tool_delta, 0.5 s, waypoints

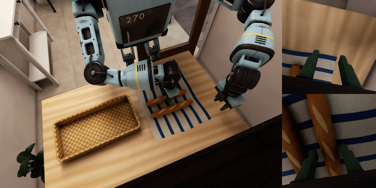R 89 705 373, 1 100 0, -34 0 94, 47. L 321 652 297, -1 100 0, 33 0 -94, 41. Base. Camera 736, -6 87 49, 100 7 0

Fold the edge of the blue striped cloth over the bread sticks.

R547430464500500500497 L436523556500500500500 B500500500
